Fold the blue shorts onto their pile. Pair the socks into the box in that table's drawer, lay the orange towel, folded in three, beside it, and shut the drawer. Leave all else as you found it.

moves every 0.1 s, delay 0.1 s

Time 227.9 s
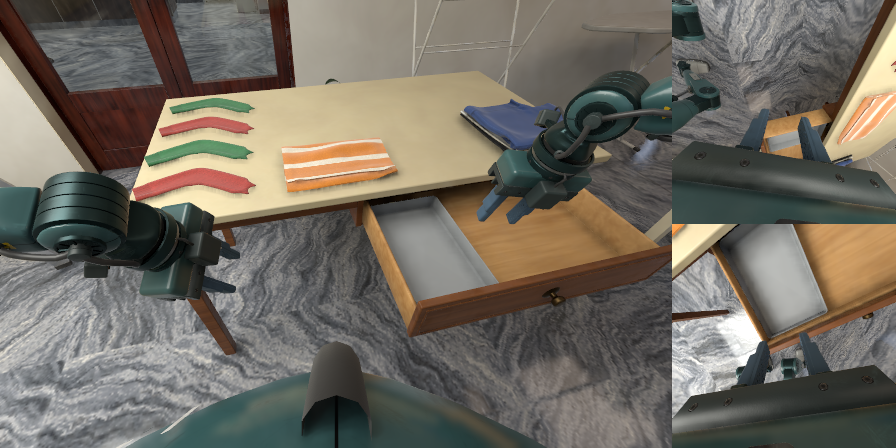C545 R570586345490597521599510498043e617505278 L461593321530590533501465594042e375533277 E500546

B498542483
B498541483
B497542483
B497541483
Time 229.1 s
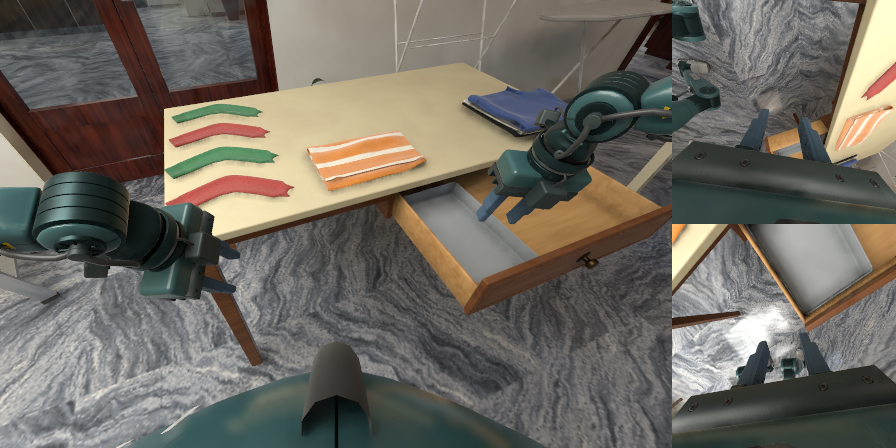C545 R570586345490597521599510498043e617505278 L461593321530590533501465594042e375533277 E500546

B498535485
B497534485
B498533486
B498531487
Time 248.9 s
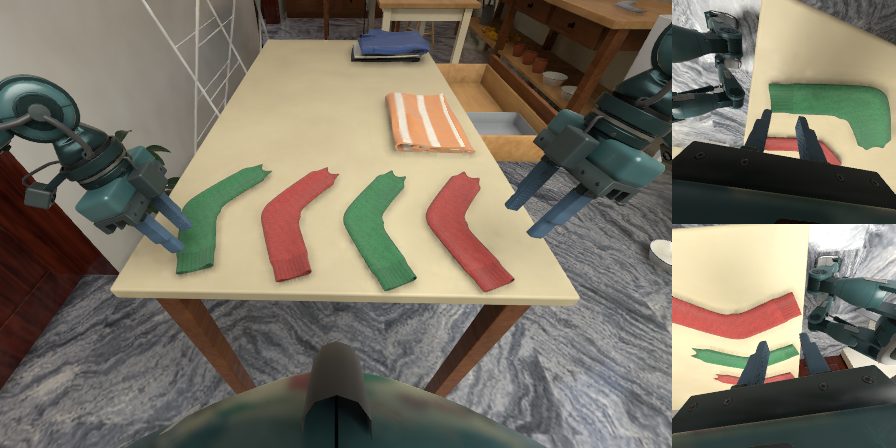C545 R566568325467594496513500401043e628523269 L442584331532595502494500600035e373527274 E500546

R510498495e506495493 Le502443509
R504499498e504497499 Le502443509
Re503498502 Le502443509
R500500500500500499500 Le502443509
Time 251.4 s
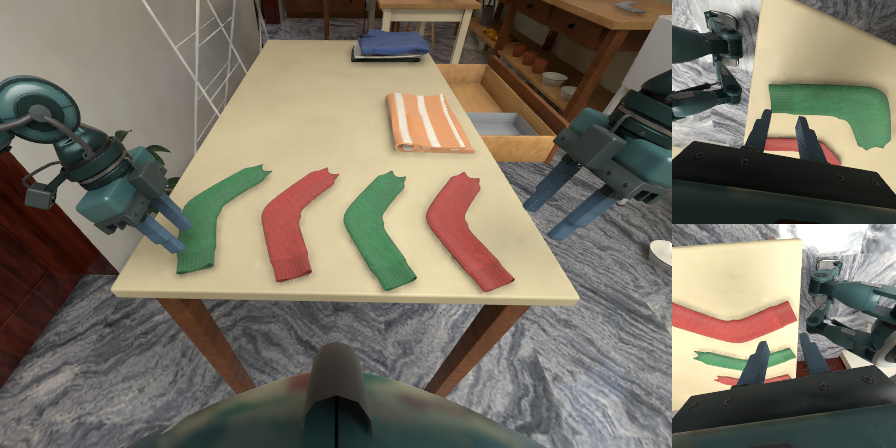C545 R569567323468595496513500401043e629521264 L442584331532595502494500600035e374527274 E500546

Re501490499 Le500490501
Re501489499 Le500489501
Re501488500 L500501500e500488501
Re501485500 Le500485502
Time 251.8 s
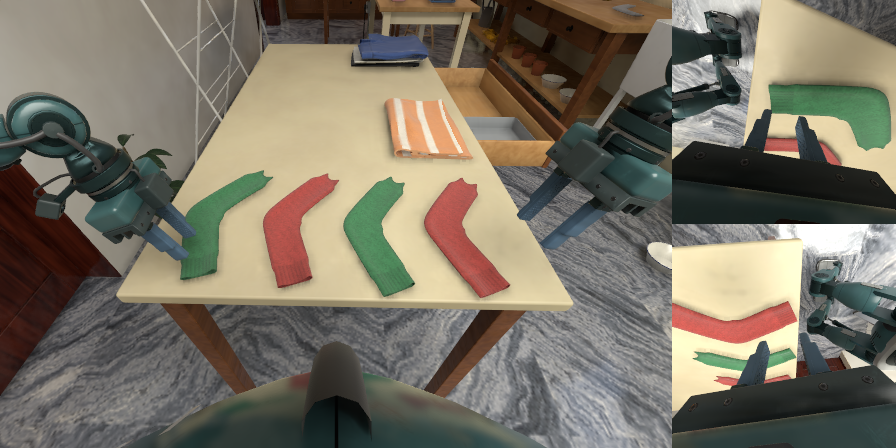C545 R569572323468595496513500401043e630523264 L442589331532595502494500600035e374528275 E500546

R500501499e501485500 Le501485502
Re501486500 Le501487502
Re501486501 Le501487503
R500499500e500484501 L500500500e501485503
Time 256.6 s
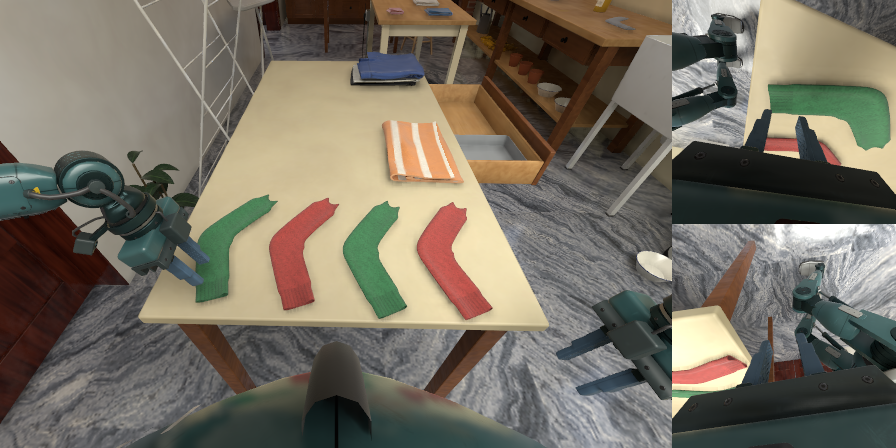C545 R582609292460591498508502400035e624571221 L442606331532595502494500600035e375533277 E500546

R485496519500500504500e499511523
R484495520500499503500e498511526
R484494520500499502500e498509527
R484493520500498502500e499507529
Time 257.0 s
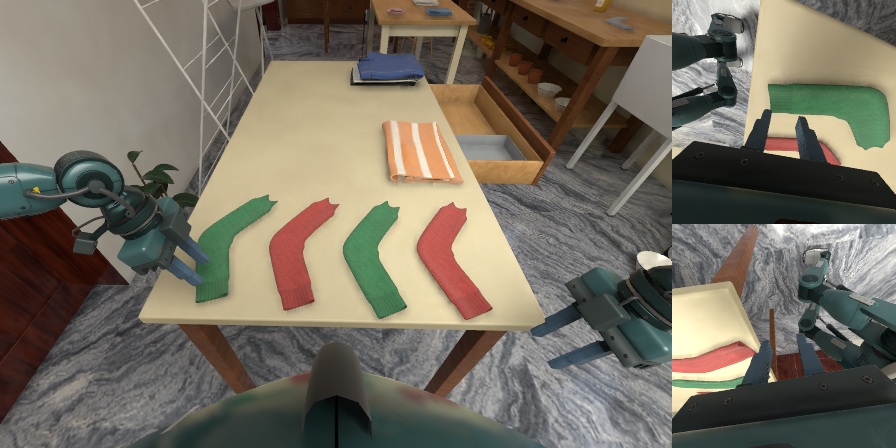C545 R576607300456590498509502400035e624575232 L442606331532595502494500600035e375533277 E500546

R485492520500498501500e499504529
R486491520500498500500
R487490520
R488490519500498499500e500497528
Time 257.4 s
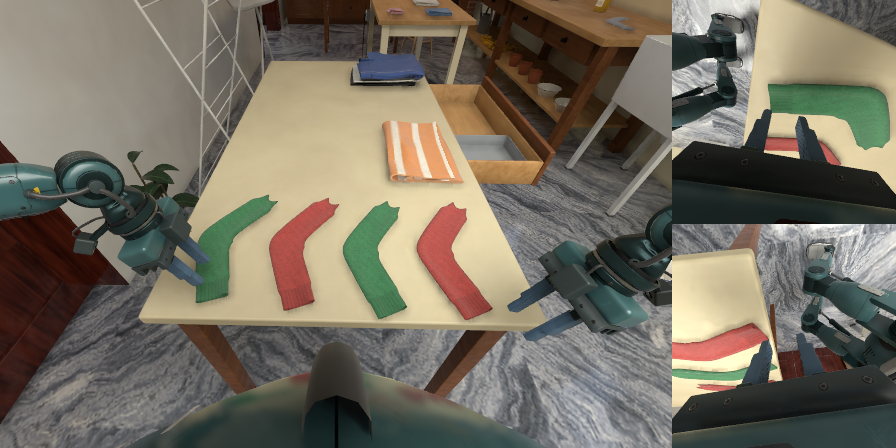C545 R570603309456590496512501401035e623576245 L442607331532595502494500600035e375533277 E500546

R489490517500498498500e500494527
R491489516500499497500e500492525
R493489516501499497500e500491523
R495489515501499497500e500491521
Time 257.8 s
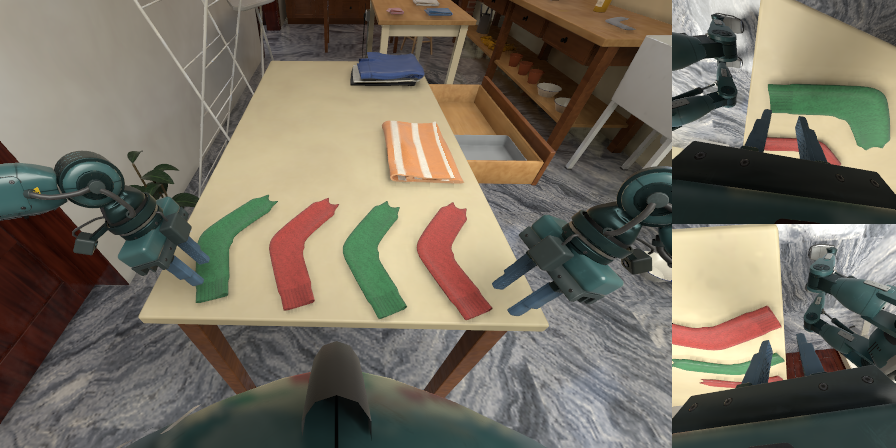C545 R566598316459591495514501401035e623573256 L442607331532595502494500600035e375533277 E500546

R496490513500500497500e500490519
R497490511500500497500e500490517
R498491510500500496500e500490515
R499492509500500497500e500491512
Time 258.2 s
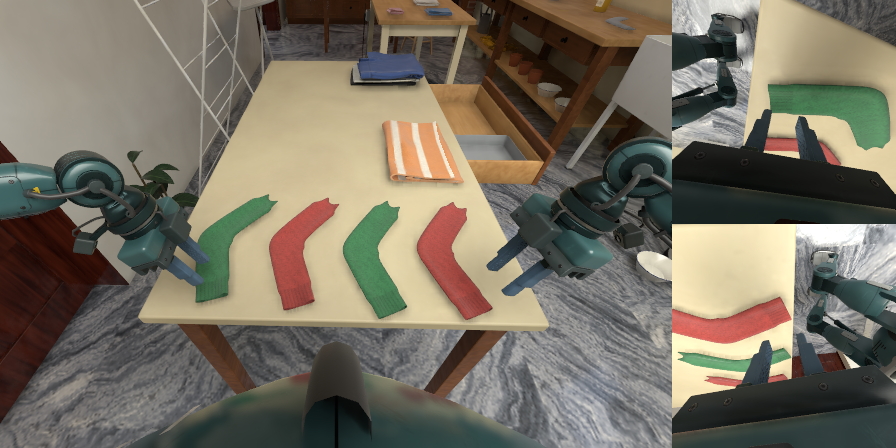C545 R564594321464593495515500401035e623569264 L442606331532595502494500600035e375533277 E500546

R499494507501501497500e500492509
R500495505e500493507
R500496504500500498500e500495506
R500497503500500499500e500497504
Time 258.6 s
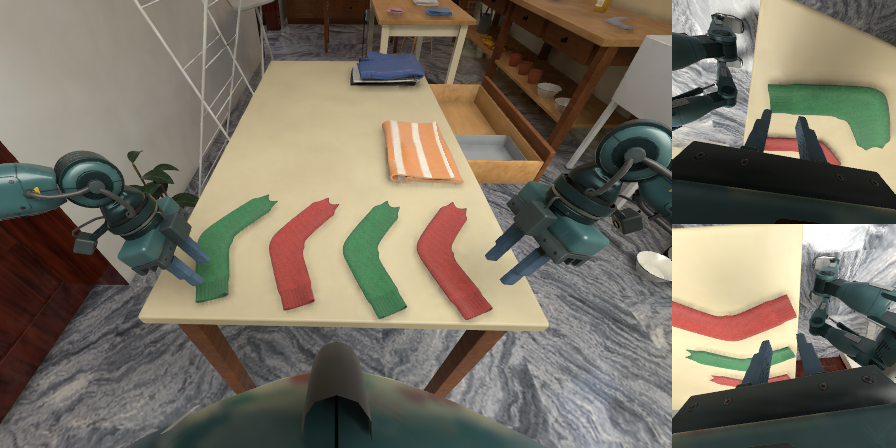C545 R564592323468595495514500401035e623566267 L442606331532595502494500600035e375533277 E500546

hold
hold
R498505499 L502501499
R496512499 L503502499
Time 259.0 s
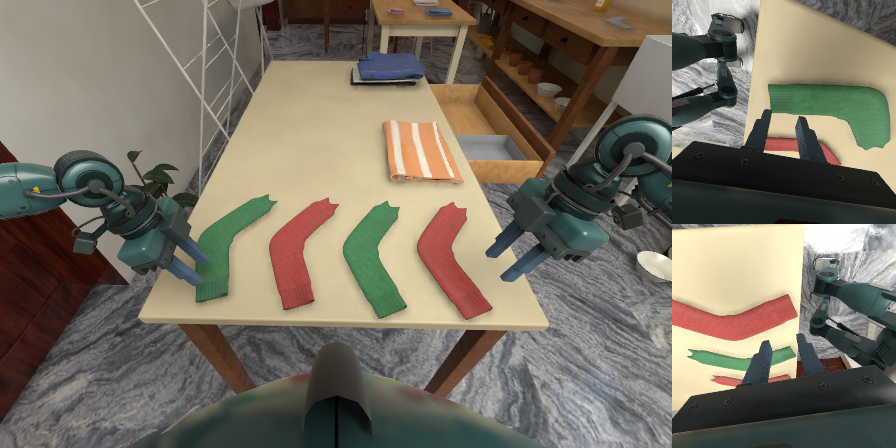C545 R564591323468595496514500401035e623566268 L442606331532595502494500600035e375533277 E500546

R494519499 L504505499
R493524498 L504507500
R494526498 L504509500
R495526499 L503510499
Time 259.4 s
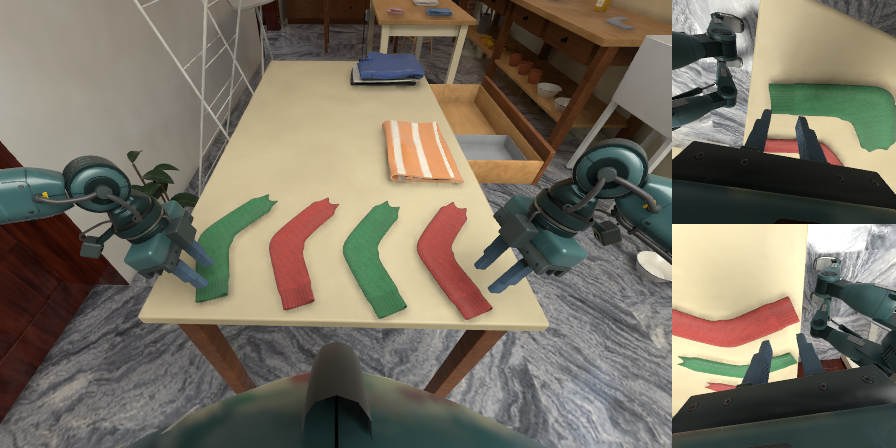C545 R561601323468595495514500401035e622569266 L444609331532595502494500600035e376534279 E500546

R497526499 L501512499
R498525500 L500513500
R499521500 L500512500
R500516500 L500509500
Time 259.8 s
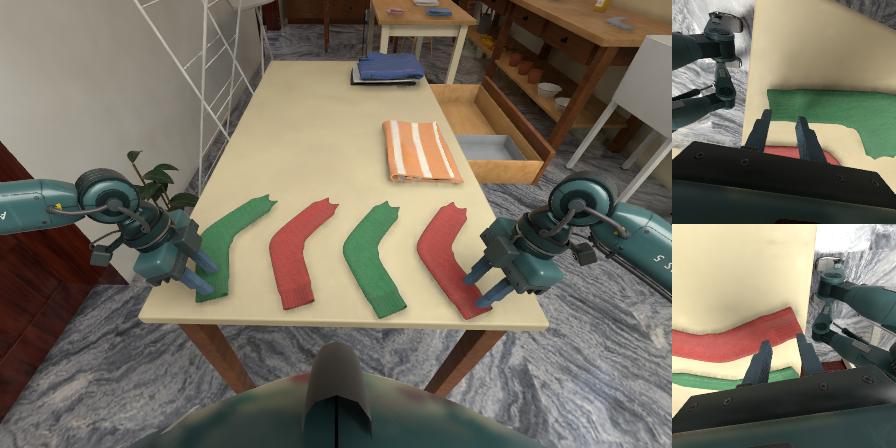C545 R560611323468595496514500401035e621571265 L445614331532595502494500600035e376535280 E500546

R500508500 L500505500
hold
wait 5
L499499500
hold
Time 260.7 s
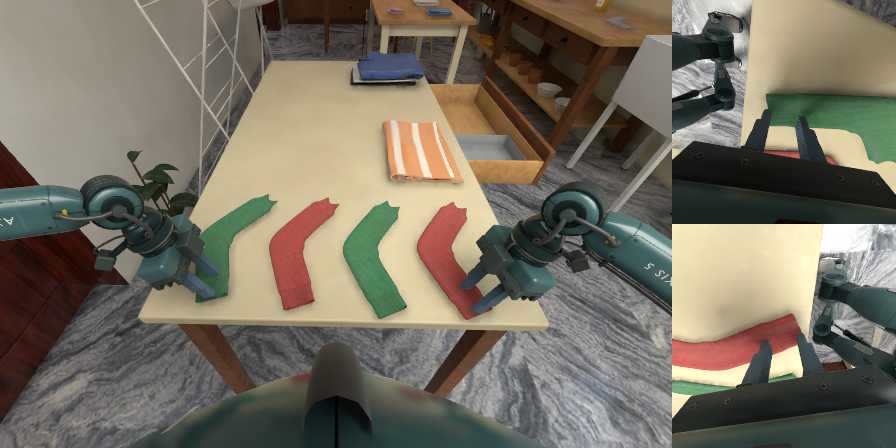C545 R560614323468595496514500401035e621573264 L445616330532595502494500600035e376536280 E500546

hold
hold
R500501500 L501501500
R500502499 L501502500
R499502499 L501503500
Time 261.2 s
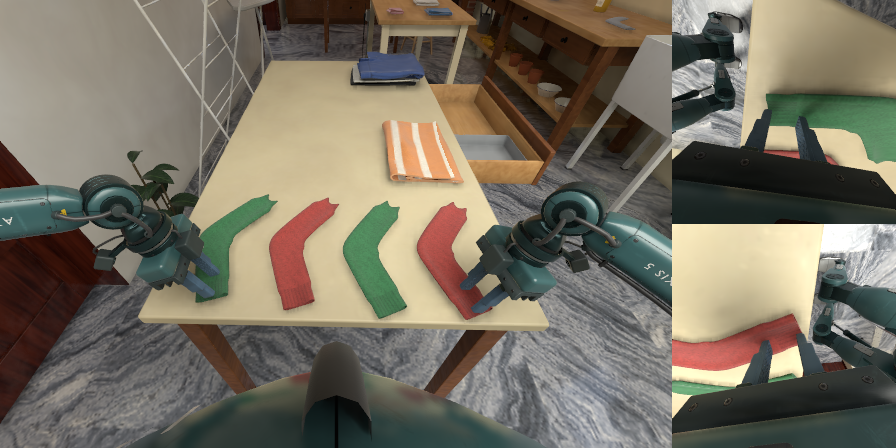C545 R560614323468595496514500401035e621573264 L445616330532595502494500600035e376536280 E500546

R499502500
R499503500 L501502500
R499503500 L501503500
R499503500 L501503500
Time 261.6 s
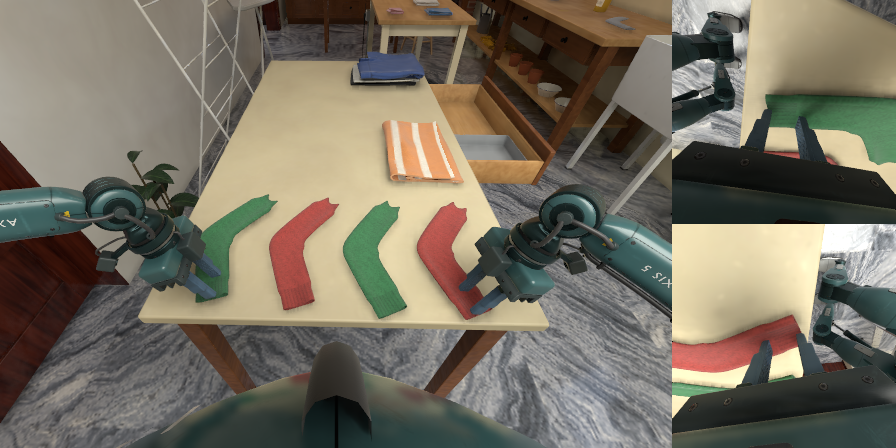C545 R560615323468595496514500401035e621573264 L445617330532595502494500600035e377536281 E500546

R499502500 L500502500
R499502500 L501502500
R499502500 L501502500
R499503500500500500495 L501502500500500500495
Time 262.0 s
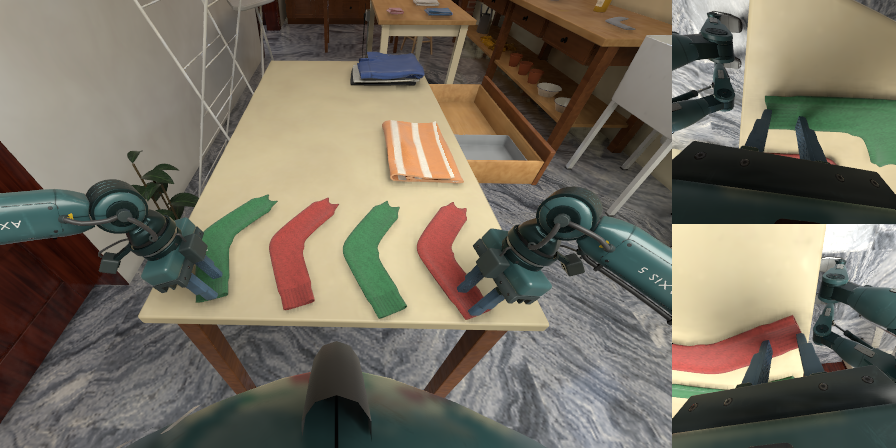C545 R560616323468595496514500401035e620574264 L445618330532595502494500600035e377537281 E500546

R499503500 L501502500
R500503500 L501503500
R500503499
R500503499500500500494 L500503500500500500494
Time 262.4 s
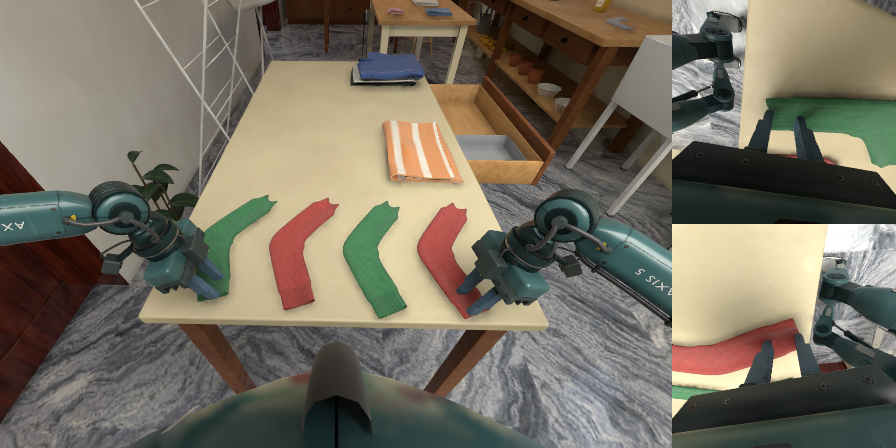C545 R559617323468595496514500401030e620574264 L446618331532595502494500600030e377537282 E500546

R500502500
hold
hold
R500503500
L500502500
R500502500
hold
L500503500
hold
hold
L500502500
hold
R500503500
L500503500
R500502500
hold
hold
hold
R500503500
L500502500
hold
R500502500 L500503500
hold
hold
hold
R500503500
hold
hold
R500502500
hold
hold
hold
R500503500
L500502500
hold
R500502500 L500503500
hold
hold
hold
R500503500
hold
hold
hold
R500502500
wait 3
R500503500
hold
R500502500500500500493 L500503500500500500494
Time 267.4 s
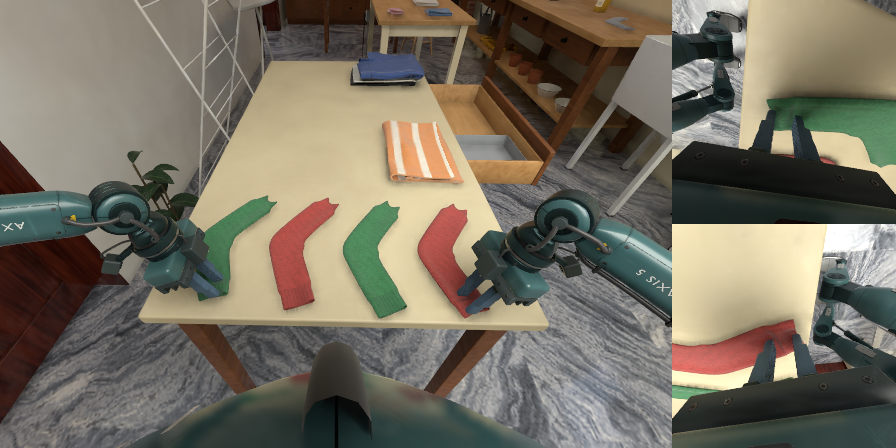C545 R559617323468595496514500401024e620574264 L446618331532595502494500600024e377537282 E500546

hold
R500503500
hold
R500502500499500500494 L500503500500500500494
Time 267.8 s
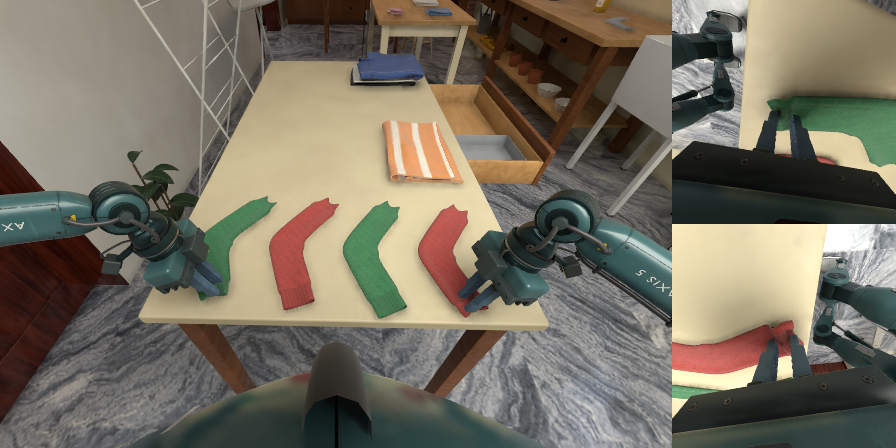C545 R559617323468595496514501401018e620574264 L446618331532595502494500600018e377537282 E500546

hold
hold
R500503500
hold
hold
hold
R500502500
hold
hold
R500503500
L500502500
hold
R500502500 L500503500
hold
hold
hold
R500503500
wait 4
R500502500
hold
hold
hold
R500503500
hold
hold
hold
R500502500
hold
hold
R500503500
hold
hold
hold
R500502500
hold
hold
hold
R500503500
hold
hold
hold
R500502500
hold
hold
R500503500
hold
R500502500500500500496 L500503500500500500496
hold
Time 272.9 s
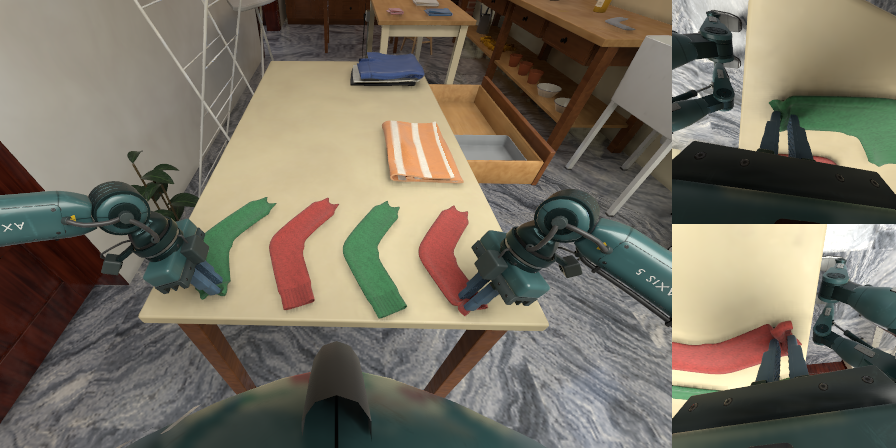C545 R559617323467594496514500401008e620574264 L446618331532595502494500600011e377537282 E500546

R500503500
L500503500500500500497
hold
L500503500499500500505
